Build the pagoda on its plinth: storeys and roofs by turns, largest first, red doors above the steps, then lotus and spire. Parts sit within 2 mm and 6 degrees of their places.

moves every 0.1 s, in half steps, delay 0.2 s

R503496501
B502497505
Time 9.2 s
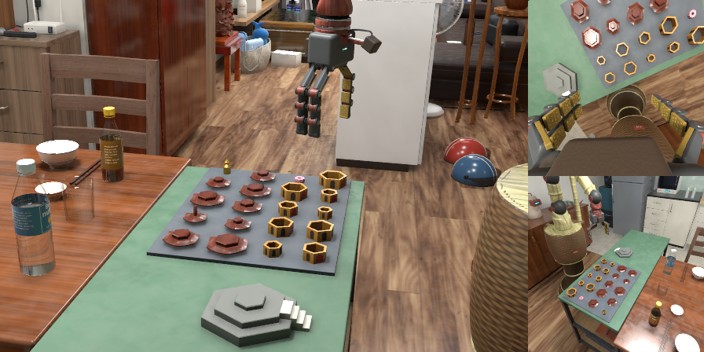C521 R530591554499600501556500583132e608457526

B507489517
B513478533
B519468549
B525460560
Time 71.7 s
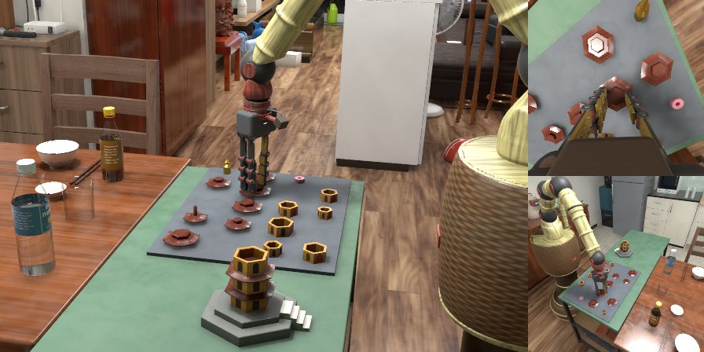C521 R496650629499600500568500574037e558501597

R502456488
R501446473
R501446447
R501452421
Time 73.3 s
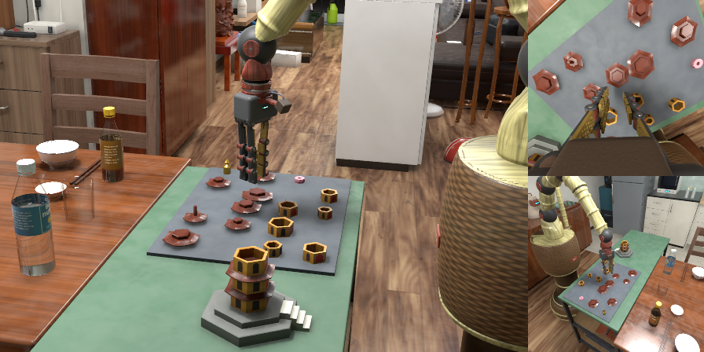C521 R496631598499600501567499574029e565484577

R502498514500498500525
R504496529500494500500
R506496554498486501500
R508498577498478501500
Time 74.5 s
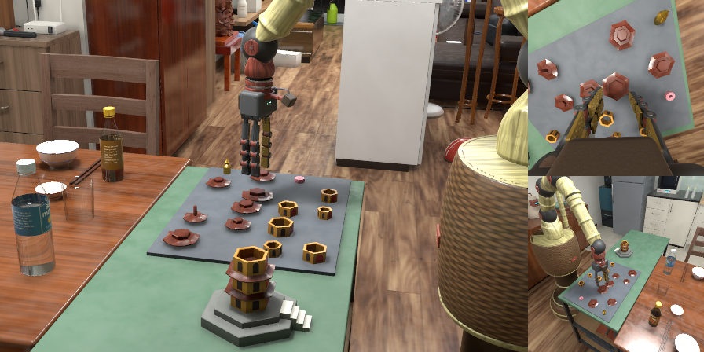C521 R498636621500600499551501586054e563490590

hold
hold
hold
R503504503498500501500
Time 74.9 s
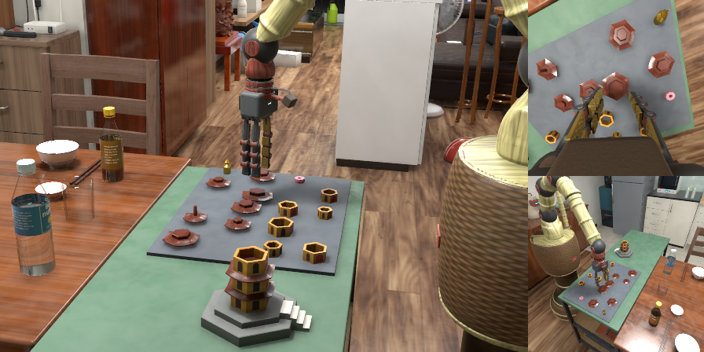C521 R498636621500600500551500586054e563490590

R502514506497500503500
R502532504495500504500
R500544500493500505500
R501546497495500504500
R501536497
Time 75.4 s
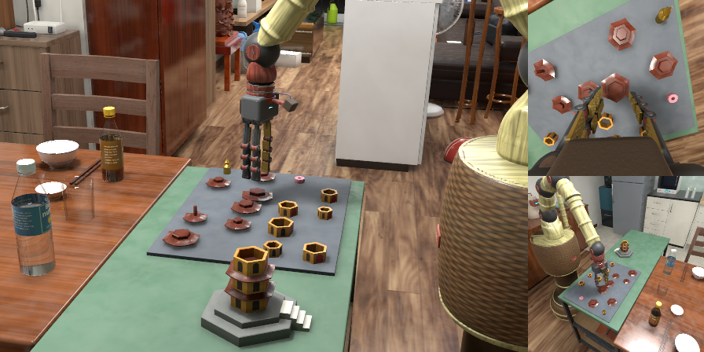C521 R498640621498600498551503586054e562492592

R501522497
R503514497
R501506497
hold
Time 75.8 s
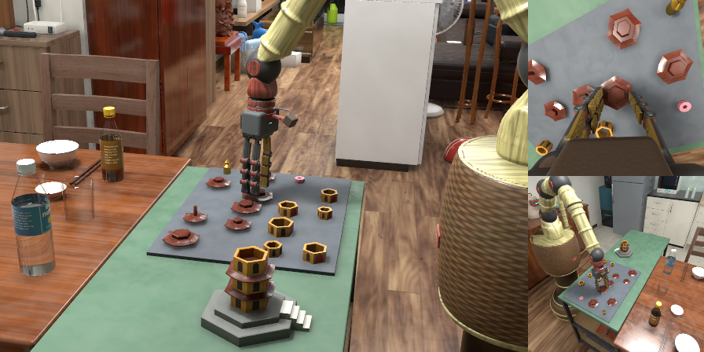C521 R498648621497600495551505586054e560498594

hold
R502496499500500500476
hold
hold
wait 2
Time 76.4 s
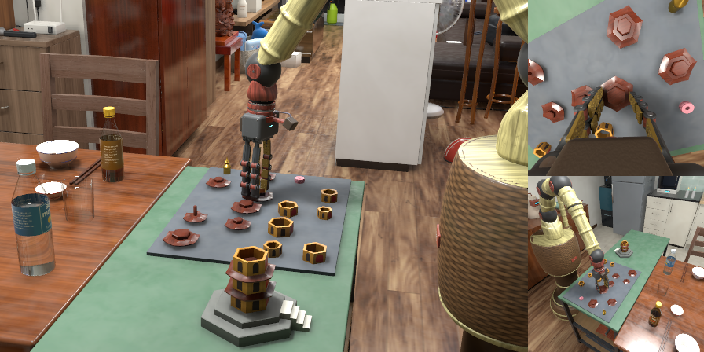C521 R498650621497600496551505586054e559498595

hold
hold
hold
hold
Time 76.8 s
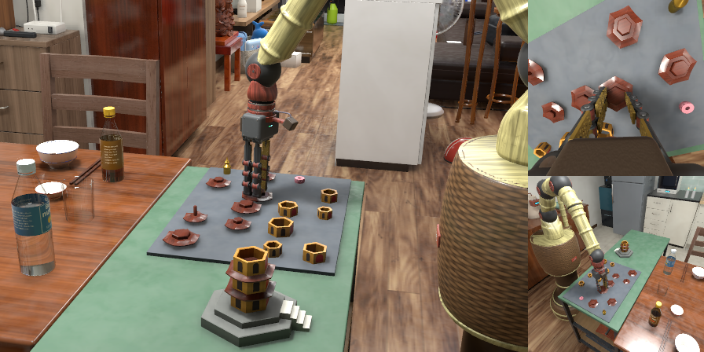C521 R498650621497600496551505586037e559498595

R502496499501500502492
hold
hold
hold
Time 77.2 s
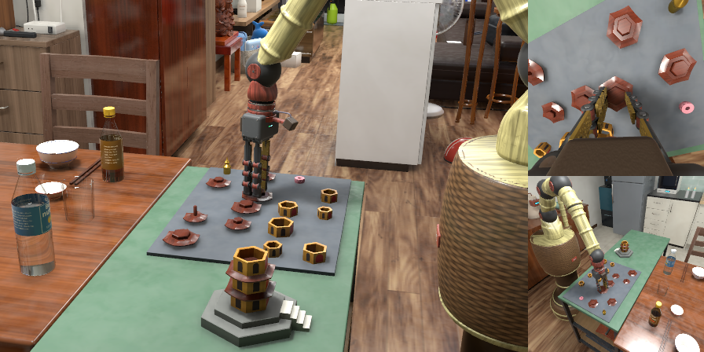C521 R498650621497600496551505586037e559498594

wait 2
R502486499
R501472497
R502456488
R501448471
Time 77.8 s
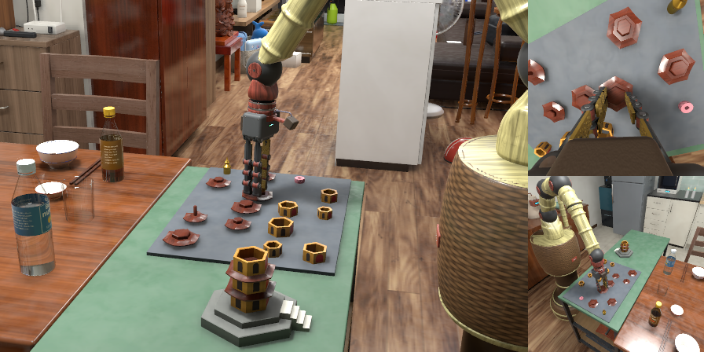C521 R498649621496600496550506586036e560498594

R499446444
R502450419499502498500
R501458402501504497500
R498464396501504497500
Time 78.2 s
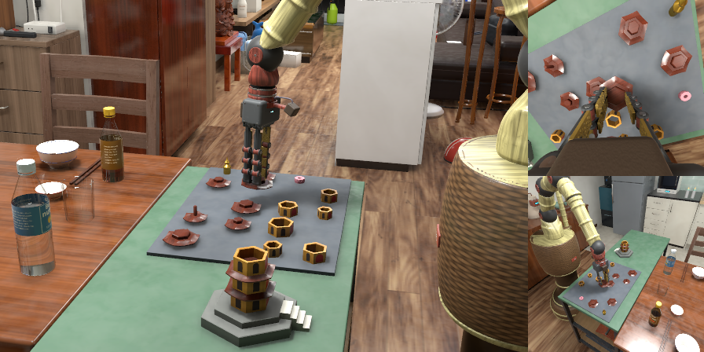C521 R497638613496600496551505586036e563490589

R498470396499504498500
R500470395499506498500
R500474395
R500474395499504498500
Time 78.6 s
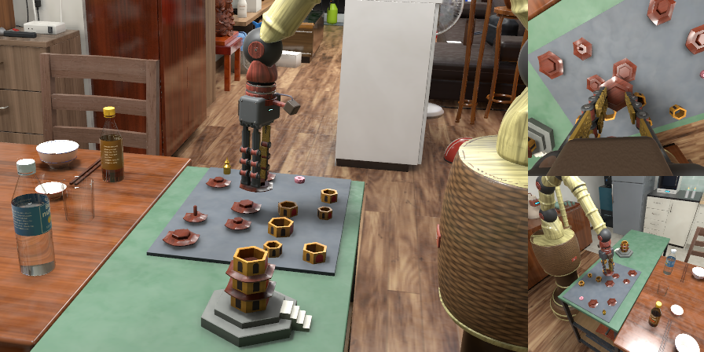C521 R497631591497600498554504584036e566483576

R500476395497506499500
R498476396500506500500
R498476396500504500500
R498474396499504498500
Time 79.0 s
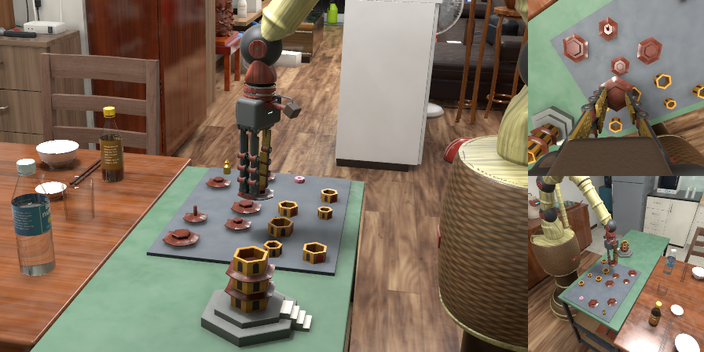C521 R497627568498600498557503582037e568479564

R501476397497506499500
R501478397497506499500
R499476398500506500500
R498476396500504500500
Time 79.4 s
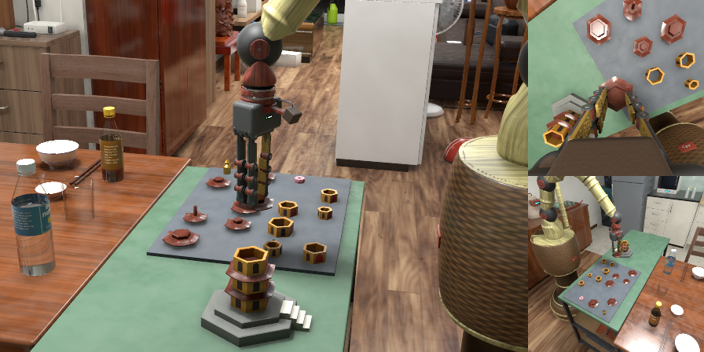C521 R496622546498600499560502580037e570477553

R498476396499504498500
R498478396499506498500
R498480396
R498482396498504501500
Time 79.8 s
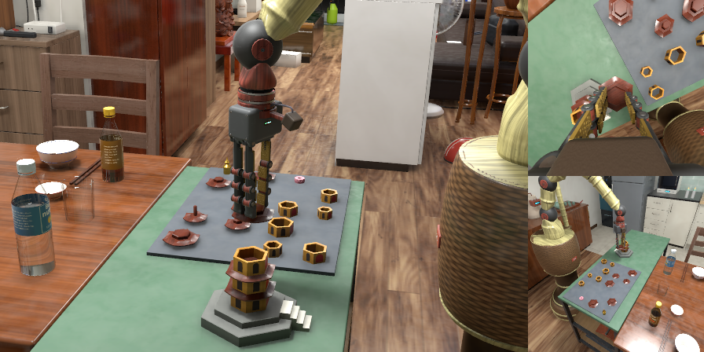C521 R496618523499600500563501578037e571476542

R501488406
R502496419497502499500
R502504445
R500508470
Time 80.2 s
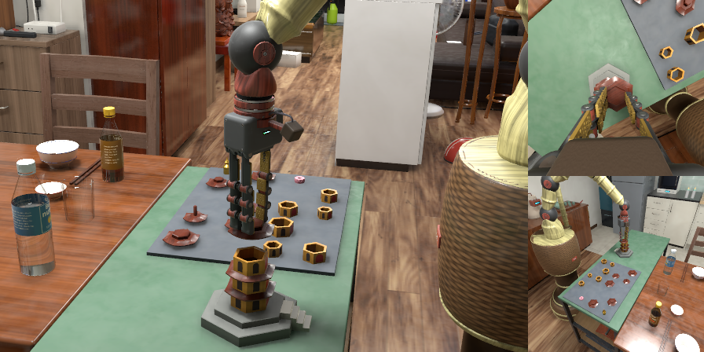C521 R495615502499600500565500576037e571477532

R500504491
R502498499
hold
R503496501
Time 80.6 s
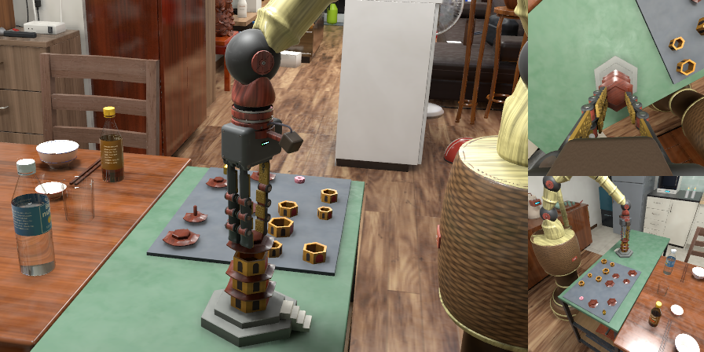C521 R495617495500600499565501576036e570480528

hold
hold
R502496504
R502496506
